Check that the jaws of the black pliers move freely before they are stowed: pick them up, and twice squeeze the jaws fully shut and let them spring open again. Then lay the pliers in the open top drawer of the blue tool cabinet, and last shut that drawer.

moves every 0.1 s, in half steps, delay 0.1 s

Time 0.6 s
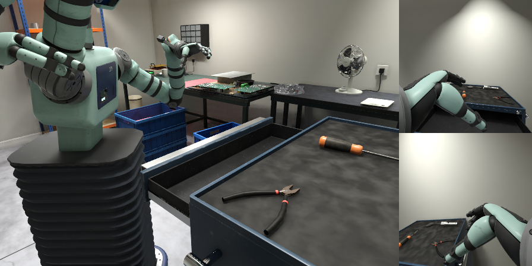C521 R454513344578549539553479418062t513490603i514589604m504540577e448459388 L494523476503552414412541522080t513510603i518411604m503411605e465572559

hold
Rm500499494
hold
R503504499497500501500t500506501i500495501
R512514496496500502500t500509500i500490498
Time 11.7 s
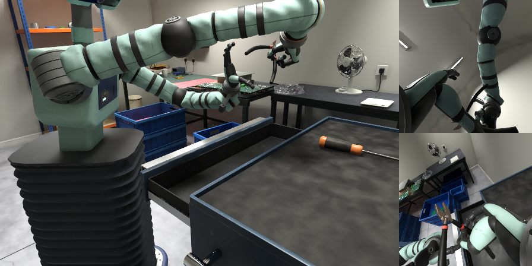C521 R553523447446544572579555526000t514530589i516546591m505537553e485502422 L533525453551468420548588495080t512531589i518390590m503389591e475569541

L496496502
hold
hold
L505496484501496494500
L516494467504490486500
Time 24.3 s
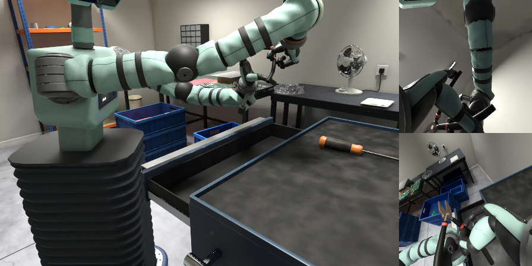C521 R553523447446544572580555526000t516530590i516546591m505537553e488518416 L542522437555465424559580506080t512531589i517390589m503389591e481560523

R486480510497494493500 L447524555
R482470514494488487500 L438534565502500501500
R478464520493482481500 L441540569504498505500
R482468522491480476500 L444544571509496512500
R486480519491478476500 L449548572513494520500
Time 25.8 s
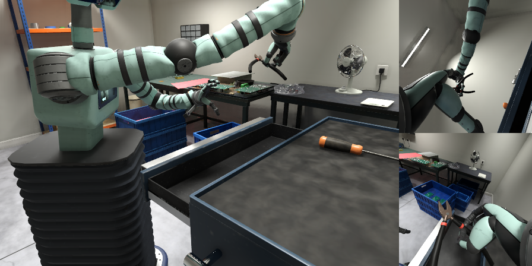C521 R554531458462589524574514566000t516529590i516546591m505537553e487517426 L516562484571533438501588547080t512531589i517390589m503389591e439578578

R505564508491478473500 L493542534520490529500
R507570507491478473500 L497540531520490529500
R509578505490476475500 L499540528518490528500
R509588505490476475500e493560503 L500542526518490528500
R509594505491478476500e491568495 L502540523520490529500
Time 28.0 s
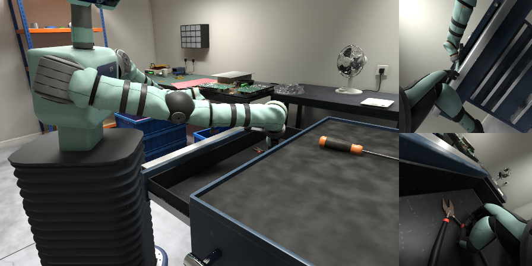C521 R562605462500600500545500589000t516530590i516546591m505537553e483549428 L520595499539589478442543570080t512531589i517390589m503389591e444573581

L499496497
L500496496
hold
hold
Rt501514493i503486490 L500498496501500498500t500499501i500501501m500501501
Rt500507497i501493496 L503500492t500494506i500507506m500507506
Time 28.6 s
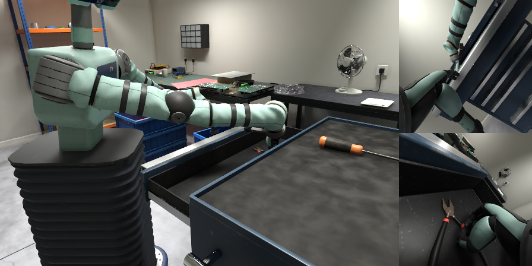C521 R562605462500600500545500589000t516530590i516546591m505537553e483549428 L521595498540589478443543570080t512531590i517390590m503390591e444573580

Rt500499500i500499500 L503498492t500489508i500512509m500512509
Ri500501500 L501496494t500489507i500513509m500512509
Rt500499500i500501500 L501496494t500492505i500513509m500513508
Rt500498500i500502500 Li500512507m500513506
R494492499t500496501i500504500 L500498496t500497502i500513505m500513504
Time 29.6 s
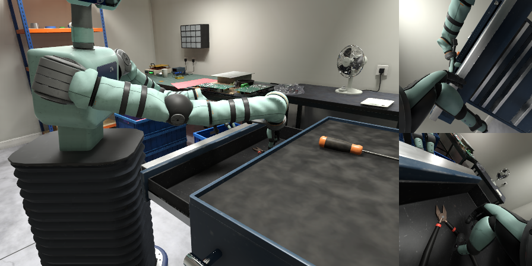C521 R562595462500600500545500589016t515519590i514559591m505537558e481551430 L523595496540589478443543570079t512510603i517418606m503418605e446574578

R500404500504500490500m500500503e502496497 L500498496t500489503i500508501m500504500
R503408499507500481500e495510504 L501498494t500494501i500501500m500501500
R503420499510500473500e490518508 L501496494t500487502i500505500m500503500
R504430500510500469500e487518513 L500496496t501484501i500507501m500504500
R503432502512500470500e489512517 L500496496t500502500i500498500m500499500
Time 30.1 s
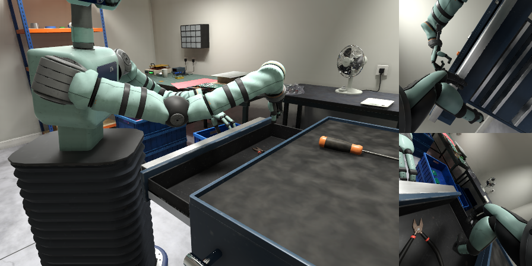C521 R564571462517598505544488589015t515520590i514559591m505537562e480553431 L524595495540589478443543570062t513497606i517423606m503422605e447575577

R504434500510500473500e494504517 L500498496t500508499i501494499m500497500
R503448499507500481500 L501496494
R501462498505500489500 L501496494i500497499
R501478498501500494500
hold
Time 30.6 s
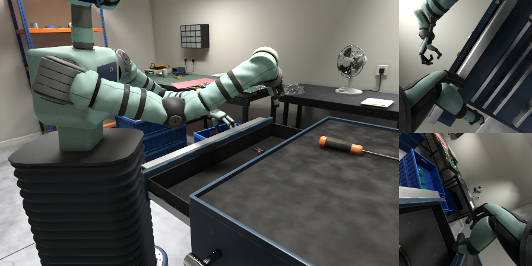C521 R566557463535593511541474588015t515520590i514559591m505537562e478554435 L524595494540589478443543570069t513502605i518419605m503421605e448575576

Lm500498500
R497498498 Lm500497500
L499498497500500500500
L506498490m501497500
L518498478
L537498459m501495499
L556498440
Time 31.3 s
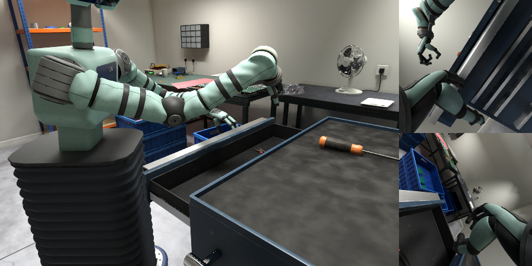C521 R565557464535593511541474588015t515520590i514559591m505537562e478554435 L528595490540589478443544569069t513502605i517419605m504422605e452576572

L565500430m500494499
L567498426m500493500
L568496424
L566494428m500494500
L565494430
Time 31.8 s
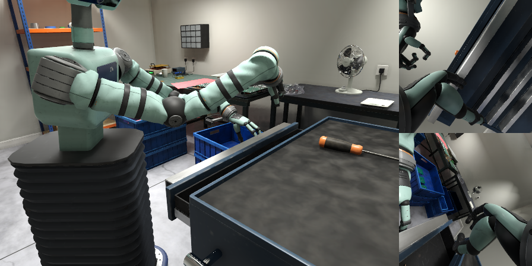C521 R566557463535593511541474588015t515520590i514559591m505537562e478554435 L546595473540589478442543570070t513502605i517419605m504420605e465574556

L562494430
L550494442m499494499
L536494457
L524494473
L512494484
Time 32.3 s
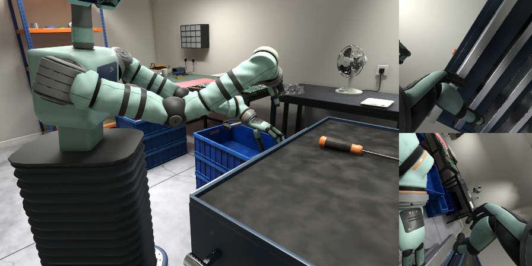C521 R566557463535593511541474588015t515520590i514559591m505537562e478554435 L560595457540589478443543570072t513502605i517419605m503416605e478566535

L504496493m500500501
Lm500504500
Lm500505500
Lm500503500
hold
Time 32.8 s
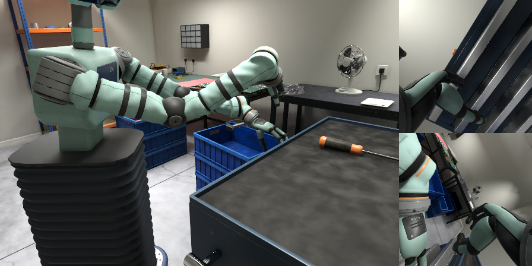C521 R566557463535593511541474588015t515520590i514559591m505537562e478554435 L561595456540589478443543570070t513502605i517419605m503419605e478565533

hold
hold
L494498501
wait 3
L486496510t500506499i500494500m500494500
L473494525t500510497i500490498m500490499
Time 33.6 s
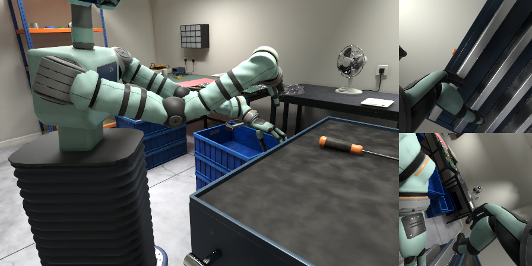C521 R566557463535593511541474588015t515520590i514559591m505537562e478554435 L561595457540589478443543570071t513503605i517419605m503419605e477566535

L460488539t500508498
L452482548
L452472548
L456466541
L468472529
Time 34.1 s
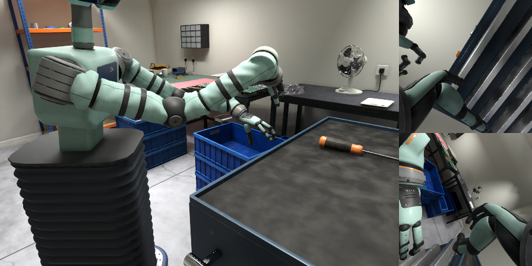C521 R566557463535593511541474588015t515520590i514559591m505537562e478554435 L550591468540589478443543570080t513512603i517413605m503409604e471571550

L480484518
L490492508
hold
hold
hold
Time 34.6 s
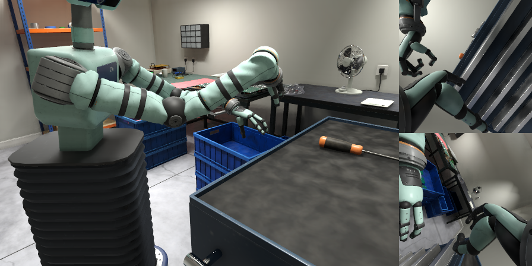C521 R566557463535593511541474588015t515520590i514559591m505537562e478554435 L546588472540589478443543570080t513512603i517413605m503409604e470571554

hold
hold
hold
hold
hold
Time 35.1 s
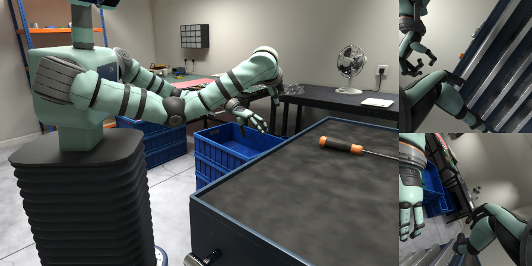C521 R566557463535593511541474588015t515520590i514559591m505537562e478554435 L546588472540589478443543570080t513512603i517412605m503409604e470571554

hold
hold
hold
hold
hold
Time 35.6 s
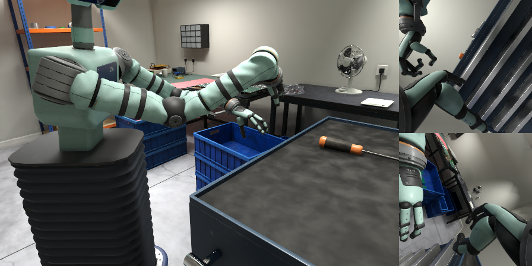C521 R566557463535593511541474588015t515520590i514559591m505537562e478554435 L546588472540589478443543570080t513512603i517412605m503409604e470571554

done
